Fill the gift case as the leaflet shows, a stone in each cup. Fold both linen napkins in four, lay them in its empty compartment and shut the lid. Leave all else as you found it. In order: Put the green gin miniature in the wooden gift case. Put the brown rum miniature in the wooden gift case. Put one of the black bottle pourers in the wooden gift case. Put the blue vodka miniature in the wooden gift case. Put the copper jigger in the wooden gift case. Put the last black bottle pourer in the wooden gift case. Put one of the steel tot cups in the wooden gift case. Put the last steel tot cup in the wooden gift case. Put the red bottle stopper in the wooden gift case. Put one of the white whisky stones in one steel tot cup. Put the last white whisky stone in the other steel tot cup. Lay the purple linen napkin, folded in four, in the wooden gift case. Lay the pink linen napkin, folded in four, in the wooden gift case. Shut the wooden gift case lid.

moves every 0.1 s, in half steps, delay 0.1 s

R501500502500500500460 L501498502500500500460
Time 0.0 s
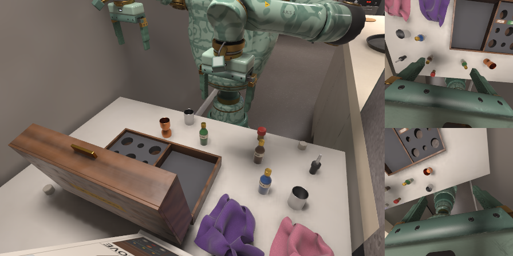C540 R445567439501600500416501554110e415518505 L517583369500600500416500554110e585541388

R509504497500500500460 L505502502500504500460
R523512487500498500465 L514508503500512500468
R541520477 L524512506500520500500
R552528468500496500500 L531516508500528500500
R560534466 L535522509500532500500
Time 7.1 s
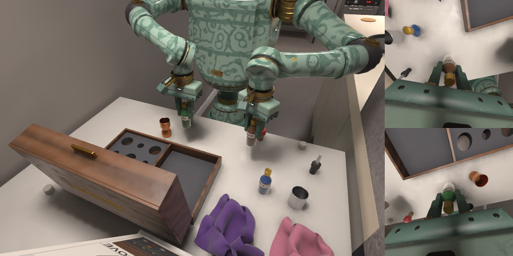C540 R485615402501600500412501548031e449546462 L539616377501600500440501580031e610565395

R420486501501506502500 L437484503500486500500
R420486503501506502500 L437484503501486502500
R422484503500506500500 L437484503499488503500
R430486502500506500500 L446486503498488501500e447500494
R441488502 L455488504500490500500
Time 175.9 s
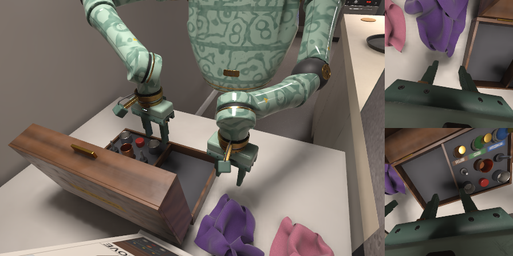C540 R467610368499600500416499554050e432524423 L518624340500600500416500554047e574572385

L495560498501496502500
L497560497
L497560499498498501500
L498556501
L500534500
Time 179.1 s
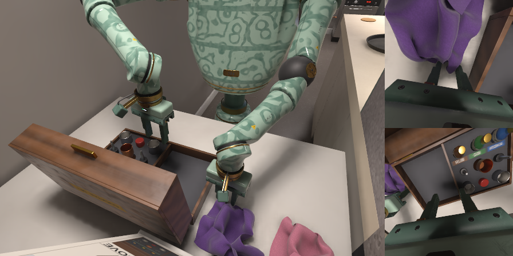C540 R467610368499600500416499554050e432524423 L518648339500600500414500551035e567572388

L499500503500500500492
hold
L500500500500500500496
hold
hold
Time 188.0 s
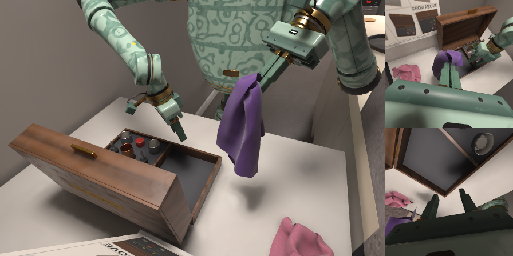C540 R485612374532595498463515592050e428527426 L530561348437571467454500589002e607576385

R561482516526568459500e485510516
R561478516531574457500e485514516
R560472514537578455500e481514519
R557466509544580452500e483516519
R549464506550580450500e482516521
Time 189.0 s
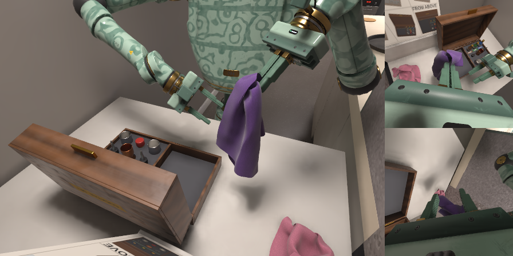C540 R511595376579553469561426527050e420532435 L529560348437571467454500589002e607576385

R498472488570574445500
R490478491568570446500
R484484491566566447500
R480490492564564447500e488514521
R476496494560560449500e490510519
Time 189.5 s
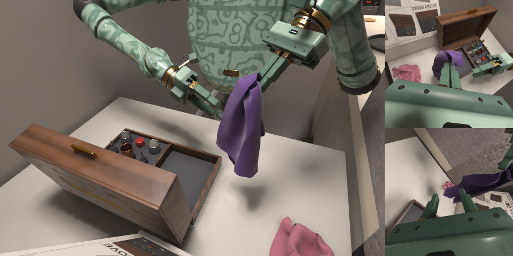C540 R509589373574540445506416446050e416535441 L529560348437571467454500589002e607576385

R473500497556556450500e490508519
R473504501551552454500e490506519
R472508504546550458500e493506515
R474510505542544464500e493506515
R477510506539540467500e494506513
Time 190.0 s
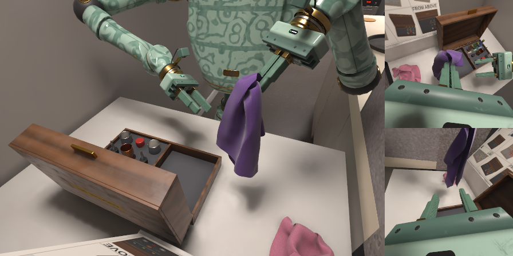C540 R501590373559540430442461428050e414537446 L529560348437571467454500589002e607576385

R477510508532536471500e495502510
R482510509525530476500e495502508
R485508505519524481500e495502508
R489506506516518486500
R491504505511512490500
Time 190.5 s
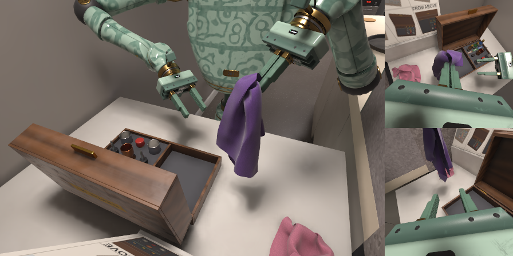C540 R496593375549546426418495443050e412538449 L529560348437571467454500589002e607576384

R495502504505506496500
hold
R502498499500500500500
hold
hold
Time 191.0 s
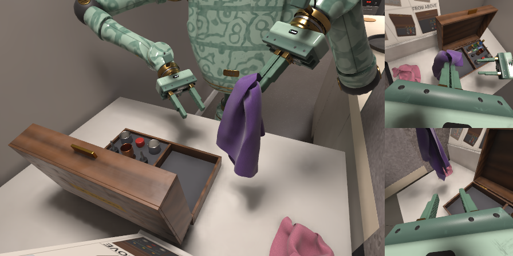C540 R495594375547547425415500447050e412539450 L529561348437571467454500589002e607576385

R505502490497496497495
R513504478492494495500
R519508465488490491495
R525508457485486488500
R527508456484486486500
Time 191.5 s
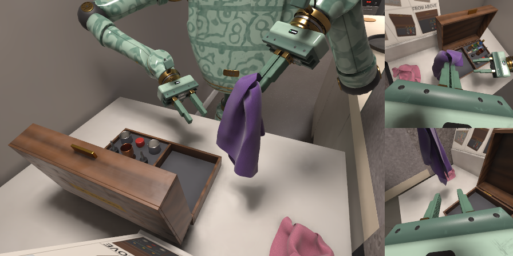C540 R498595369554540426419500442040e414543449 L529560348437571467454500589002e607576385

R527508456484486486500
R529508456485486488500
R529510456485488488500
R533512456488492491500
R534512458
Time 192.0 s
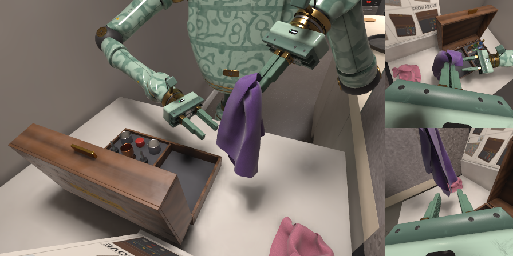C540 R505598357566524429427501432040e422562447 L529561348437571467454500589002e607576385

R535510462
R533508467
R525506474
R517504483
R508502493
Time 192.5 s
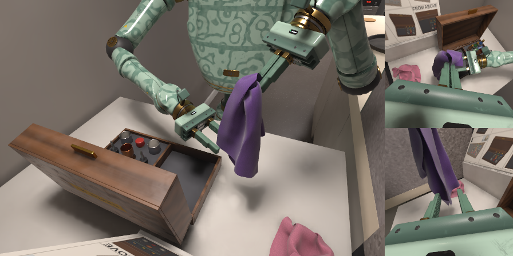C540 R513601347567522429427500432040e432568440 L530561348437571467454500589002e607576385

hold
hold
hold
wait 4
R500500500500500500492
hold
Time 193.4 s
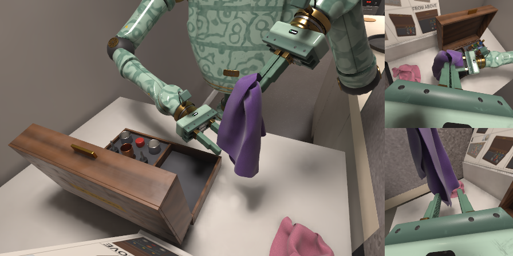C540 R514601347567522429427500432040e433568439 L529560348437571467454500589002e607576385

R500500500500500500492
hold
R501498502500500500492
hold
R500498500500500500493
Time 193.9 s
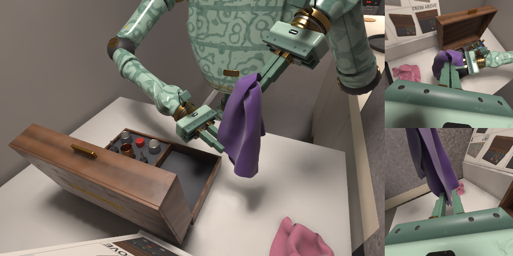C540 R514601347567522429427500432016e433568439 L529560348437571467454500589002e607576385

R500500500
R501500502500500500497
hold
R498498501500500500497
hold
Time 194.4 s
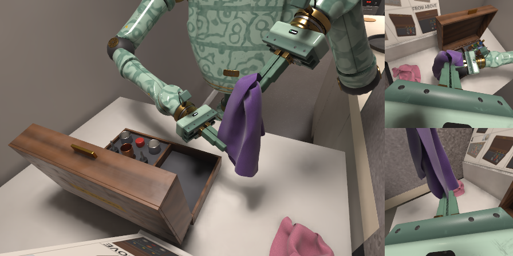C540 R514601347567522429427500432002e433568439 L529560348437571467454500589002e607576385

R500500500
hold
hold
R501498502
hold
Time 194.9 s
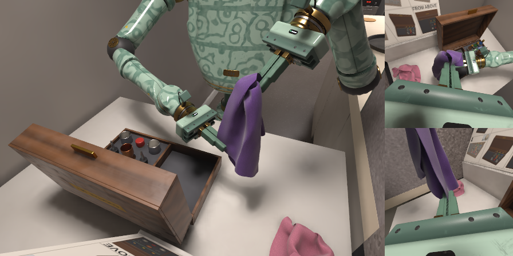C540 R514601347567522429427500432002e433568439 L529560348437571467454500589002e607576385

hold
hold
Le487510505
Le466522512
Le451528518
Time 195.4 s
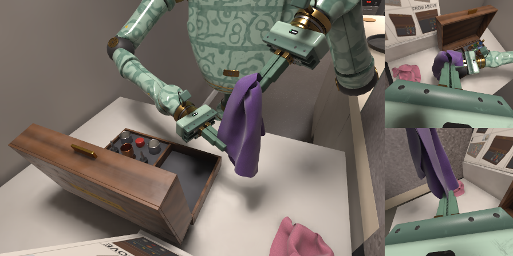C540 R514601347567522429427500432002e433568439 L530561348437571467454500589002e606576385

Le444526522
Le452520520
hold
hold
hold
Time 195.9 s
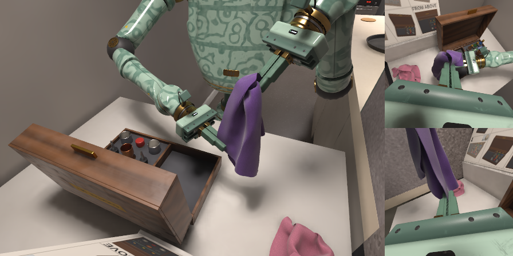C540 R514601347567522429427500432002e433568439 L529560348437571467454500589002e595582390

hold
R506490504502500506500 L511504500497504497500
R506484511504502511500e481434464 L523508498493508492500
R508480516507506519500e481398447 L534514494491512486500
R507474519509508524500 L540516494489514481500
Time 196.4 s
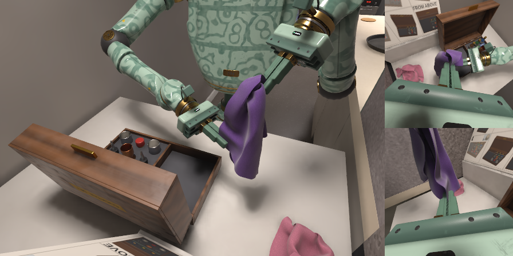C540 R515599348564527428426498433002e431562435 L533562348439572467458505591002e597582390

R505474519511508526500 L543518495486514479500
R506474521512508528500 L543518495486516479500
R506472523512508528500 L545518494486516479500e547492502
R506470521512508528500 L544518493487514481500e546494505
R509470520511508526500 L544518493487514481500e535500509
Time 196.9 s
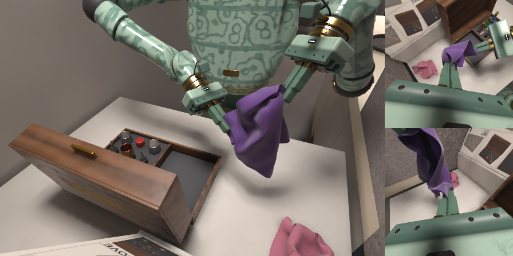C540 R517591354550547428423487438002e432531422 L544567346449579466474524594002e608581389

R509470520510508526500 L544516493486516479500e527502509
R508468523510508526500 L543516495486514479500e527502511
R508468523511508526500 L543516495486514479500e538498510
R508468523512508528500 L544516493484514480500e543494512
R510468522511508526500 L544516493487514481500
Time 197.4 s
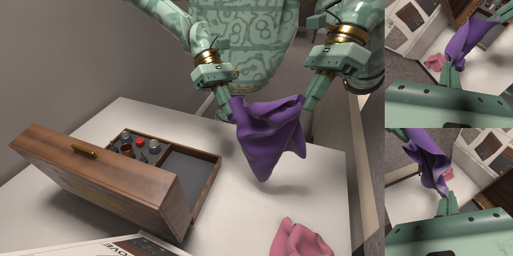C540 R519582359532564430423475441002e445505417 L556572344458582462493539592002e617580392

R509472520508508523500 L540514492488514483500
R506476517507506519500 L532512495491512486500
R503482514507504514500 L522508496492508490500
R503486509506502511500 L516506498495504491500
R504492505e526478508 L508504499496502495500
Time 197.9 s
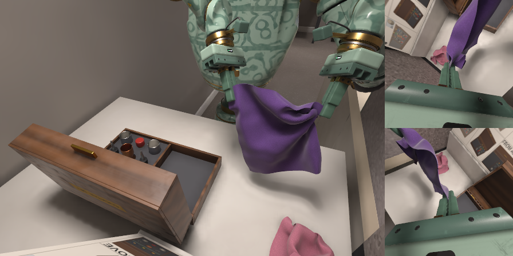C540 R520576363517573434425466443002e461486418 L565575342464584458508547588002e624581396

Re514490503
hold
hold
hold
hold
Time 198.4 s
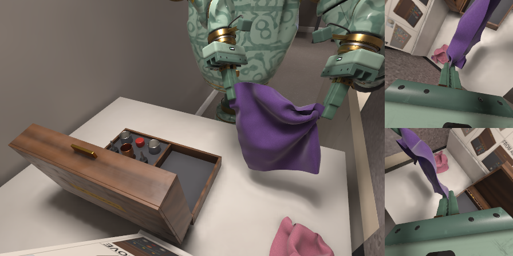C540 R521576364516574435426465443002e465483419 L566576342465584457509548587002e624581396

hold
hold
hold
hold
hold
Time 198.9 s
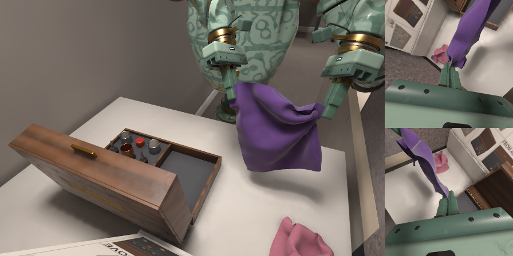C540 R521576364516574435426465443002e465483419 L566576342465584457509548587002e624581396

hold
hold
hold
hold
hold
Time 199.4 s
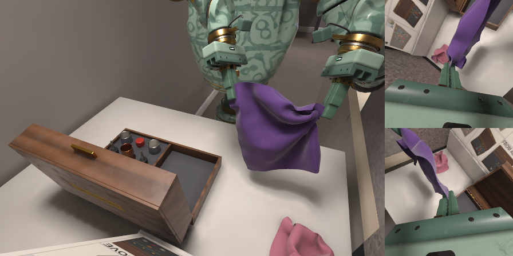C540 R521576364516574435426465443002e465483419 L566576342465584457509548587002e624581396

hold
hold
hold
B495495500
B487488500
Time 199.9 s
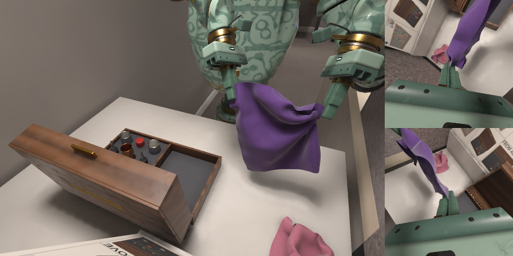C540 R521576364516574435426465443002e465483419 L566576342465584457509548587002e624581396

B478481500
R497496510498500501500 L497494510 B472475501
B469471501
R499498503 B470472500
B473475500
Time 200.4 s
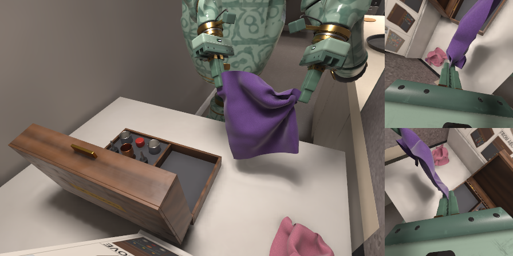C540 R514575381516574434426465443002e459483434 L559575359465583457509548587002e618581411

B479481501
B487489501
hold
hold
hold
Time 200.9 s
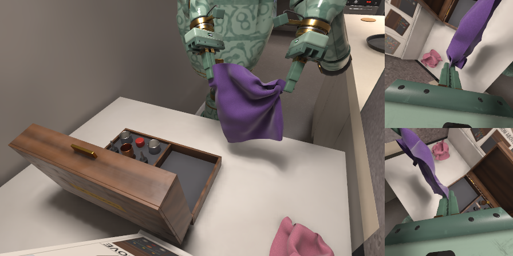C540 R510575390516574434426465443002e454483446 L555575369466583457509549587002e613581423

hold
hold
hold
hold
hold
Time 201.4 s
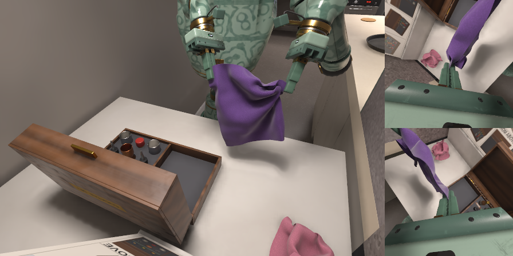C540 R510575390516574435426465443002e454483446 L555575368466584457509548587002e613581423

hold
hold
hold
hold
hold
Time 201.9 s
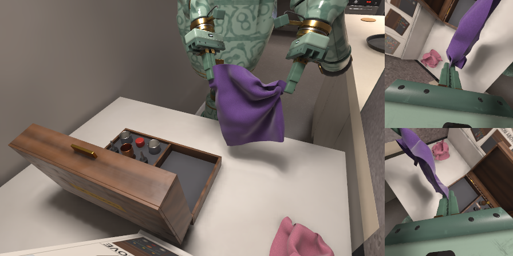C540 R510575390516574435426465443002e454483445 L555576368466584457509548587002e613581423

hold
hold
hold
hold
hold
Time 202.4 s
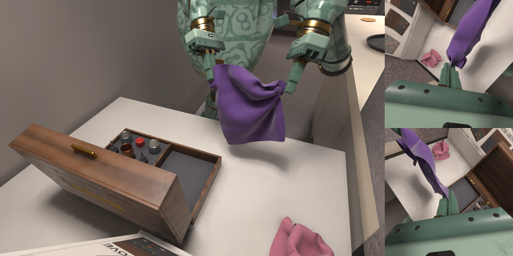C540 R510575390516574435426465443002e454483445 L555576368466584457509548587002e613581423

hold
hold
hold
hold
hold
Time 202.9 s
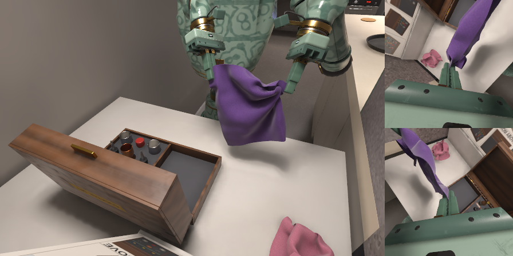C540 R510575390516574435426465443002e454483445 L555576368466584457509548587002e613581423

hold
hold
hold
hold
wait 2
R497498503
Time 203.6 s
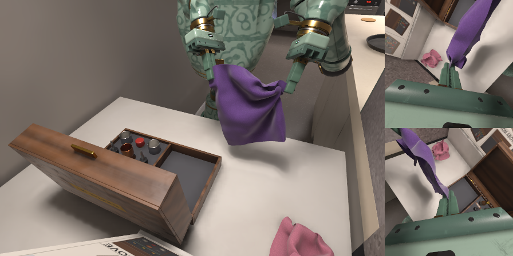C540 R510575390516574435426465443002e454483445 L555576368466584457509548587002e613581423

R493498505
R491500505
R489500506
R489500506
R489498506
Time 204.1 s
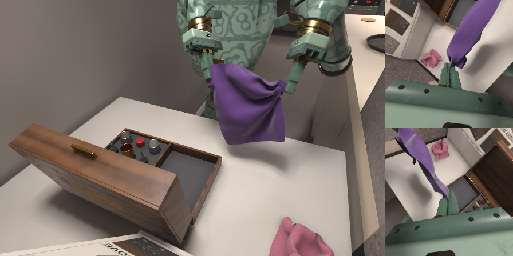C540 R508575391516574435426465443002e452483446 L555576368466584457509548587002e613581423

R489498506
R489500506
R489500504
R489500504
R489498506
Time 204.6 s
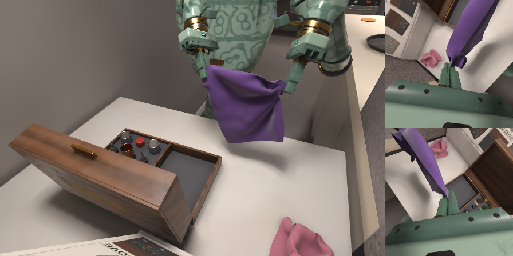C540 R505576392516574434426465443002e449483447 L555576368465584457509548587002e613581423

R492498507
hold
R500500500 L500498500
hold
hold
